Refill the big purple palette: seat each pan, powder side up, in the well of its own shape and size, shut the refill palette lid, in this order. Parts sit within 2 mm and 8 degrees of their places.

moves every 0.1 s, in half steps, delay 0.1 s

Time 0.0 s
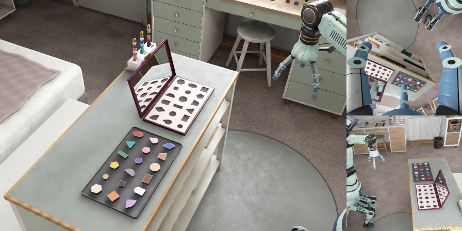C543 R615713532500600499457499410142t500418647i571541647m429541647e661673463

hold
B503500500
B510499500
B520497500
B530495500
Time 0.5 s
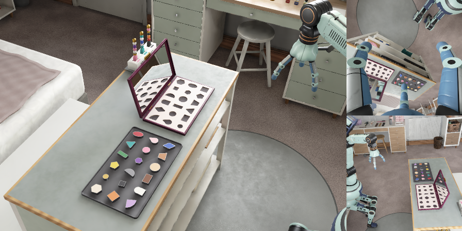C543 R613712533500600499457499410142t500418647i571541647m429541647e660673463

B539494500
B548494500
B555493500
B559492500
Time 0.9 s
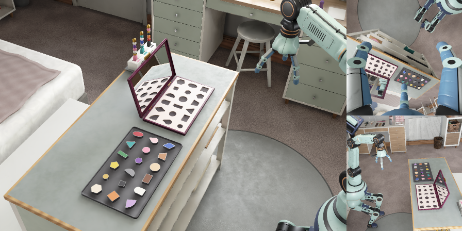C543 R597713544500600499457499410142t500418647i571541647m429541647e646673473

B563491500
B564491500
B566490500
B566491499
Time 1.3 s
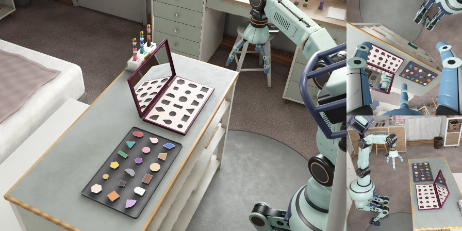C543 R573713560500600499457499410142t500418647i571541647m429541647e623673488

B563491499
B559492500
B553493500
B547494500
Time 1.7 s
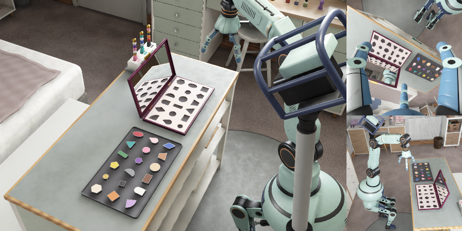C543 R550713576500600499456499410142t500418647i571541647m429541647e599673504

B539494500
B532495500
B522497500
B512499500
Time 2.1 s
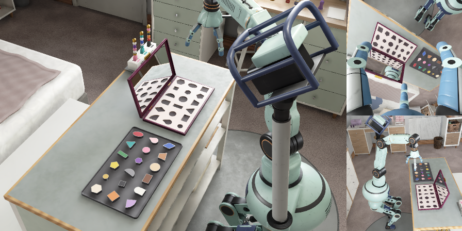C543 R536713585500600499456499410142t500418647i571541647m429541647e584673514

hold
hold
hold
hold
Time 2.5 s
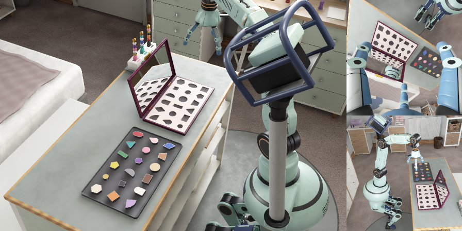C543 R535713585500600499456499410142t500418647i571541647m429541647e581673516

hold
E493503
E474513
E450525
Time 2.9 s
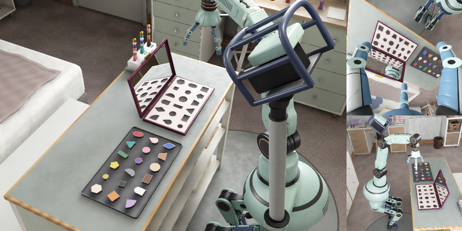C543 R535713585500600499456499410142t500418647i571541647m429541647e581673516

E437531
E446527
hold
hold
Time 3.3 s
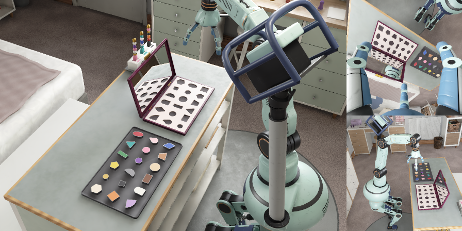C543 R535713586500600499456499410142t500418647i571541647m429541647e581673516

hold
hold
hold
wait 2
R488506489t500512500i490494500m510494500
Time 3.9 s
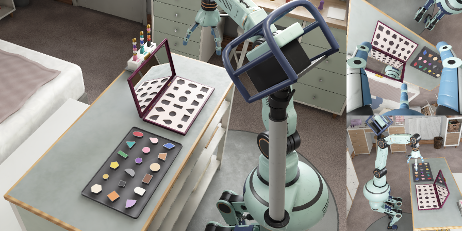C543 R535713586500600499456499410142t500418647i571541647m429541647e581673516

R475512474500498500500
R456522453t500510499i491495499m509495499
R438532435500496500500t500507499i491495499m509495499
R426538424t500506500i490495500m510495500
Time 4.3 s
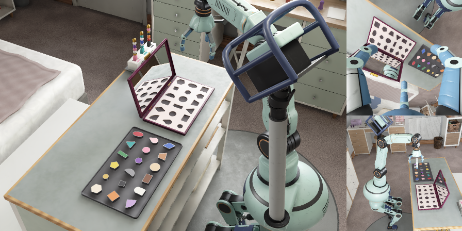C543 R527716578501600499458500409121t500431647i559534647m441534647e582672513

R423540421499496501500t500505500i490494500m510494500
R423540418499496501500t500506500i489494500m511494500
R422542417499496501500t500507500i490494500m510494500
R419544417499496501500t500508500i490494500m510494500
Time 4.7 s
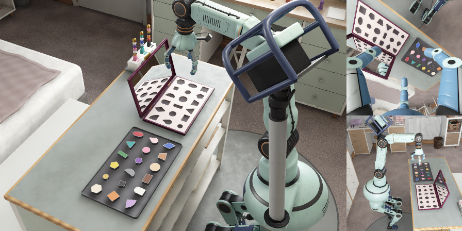C543 R511725560501600500460500408096t500439646i546527647m454527647e582672511

R420546418499496501500t500509500i490494500m510494500
R422546420497496503500t500509500i490494500m510494500
R423546421497496503500t500509500i490494500m510494500
R422548420500496503500t500511500i496497500m504497500
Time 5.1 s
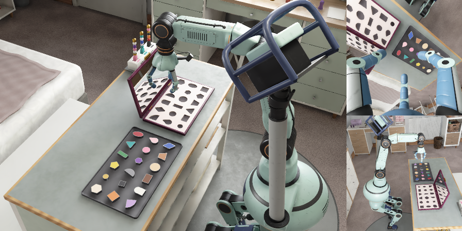C543 R493735542501600500463500407070t500450647i535520647m465520647e576674512

R419550420500496503500t500512500i496498500m504498500
R420552421499496501500t500512500
R423554421499496501500t500507499i487493497m513493497
R423554421499496501500t500504500i499499500m501499500
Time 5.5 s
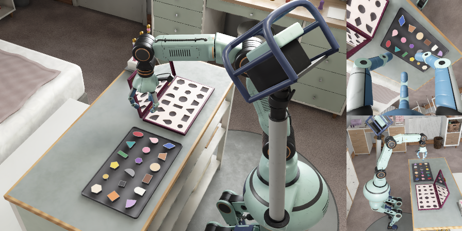C543 R476746524501600500466500406053t500465647i529517647m471517647e564678512

R425556423499496501500t500501500
R423560424499496501500
R425560425499496501500
R426562427499496501500
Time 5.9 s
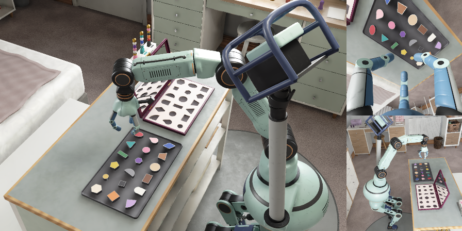C543 R460759507501600500469500405050t500467646i528516647m472516647e549686508

R429568427499496501500
R432572430499496501500
R432576432499496501500
R435582435499496501500
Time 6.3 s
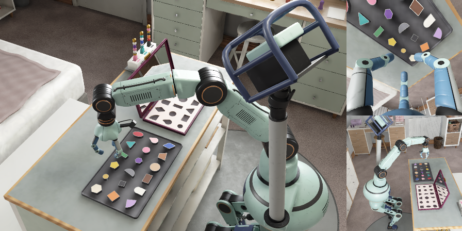C543 R445774491501600500472500404050t500467646i529516647m471516647e533700501

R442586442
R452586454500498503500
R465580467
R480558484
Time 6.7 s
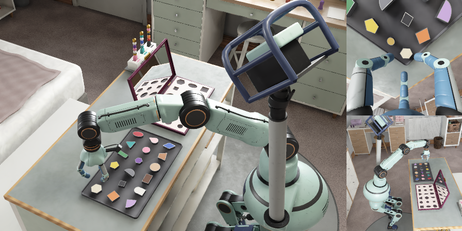C543 R433793479500600500474500403050t500467646i529516647m471516647e520719494

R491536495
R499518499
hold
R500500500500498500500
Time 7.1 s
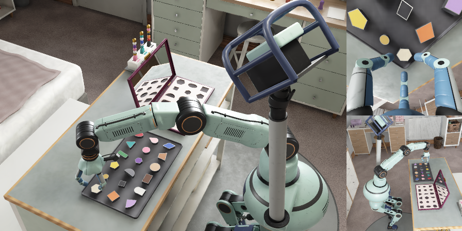C543 R431800477500600500474500403050t500467646i529516647m471516647e517725492

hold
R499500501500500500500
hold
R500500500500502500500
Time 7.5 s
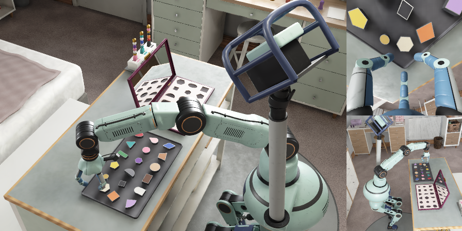C543 R431800477500600500475500403050t500467646i529516647m471516647e517725492

R503498500500510500500
R507496501500520500500
R510496504500536500500
R513498504500552500500
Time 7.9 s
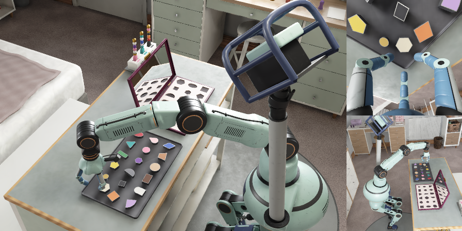C543 R432799477500600500464500407050t500467646i529516647m471516647e517724492

R516500504500564500500
R518500504500568500500
R518502504499566499500
R517504505497566500500
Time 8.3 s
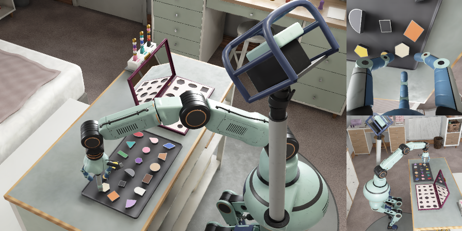C543 R436799478500600500425500434050t500467646i529516647m471516647e520719493

R516508504499560501500
R513510504500552500500
R509510503500538500500
R506508503500524500500
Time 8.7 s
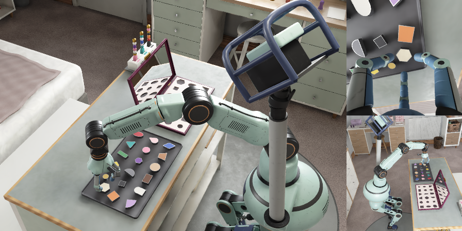C543 R439801479500600500404500471050t500467646i529516647m471516647e522715494

hold
hold
hold
R500504497
R500508497
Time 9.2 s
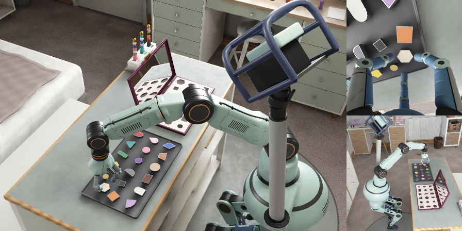C543 R440802480500600500402500478050t500467646i529516647m471516647e522714495

R500510497
R501510499
R503512497
R500512497
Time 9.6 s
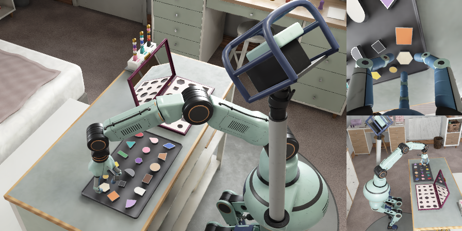C543 R440804479500600500402500478050t500467646i529516647m471516647e522715494

R499510499
R500510500
R501512499
R501512499
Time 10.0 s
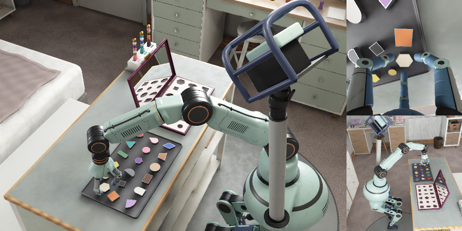C543 R440806479500600500402500478050t500467646i529516647m471516647e521715494

R500512500
R500512500
R500512500
R500510500
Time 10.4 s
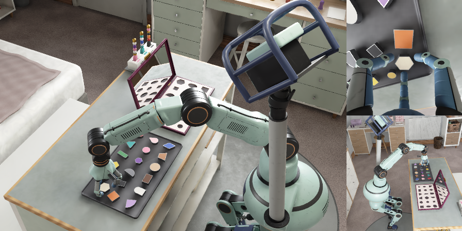C543 R440809478500600500402500478050t500467646i529516647m471516647e521716494

R500510500
R500510500
R500512500
R500500500
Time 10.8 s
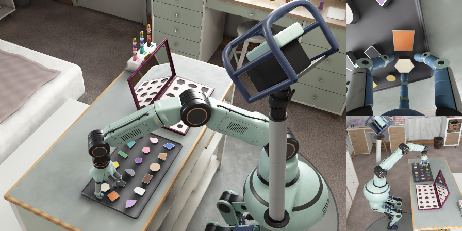C543 R440811478500600500402500478050t500466646i529516646m471516647e520717494

Ri500501500
hold
hold
hold
